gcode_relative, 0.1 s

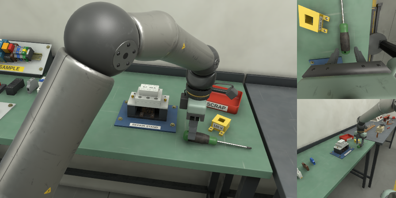R 462 -326 46, 0 0 -100, -100 4 0, 48. Camera -161 -262 535, 84 9 -54, 14 -99 4

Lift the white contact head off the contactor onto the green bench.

G91 G1 X9.0 Y11.0 Z14.4 A0.0 B0.0 C0.3 S56.2
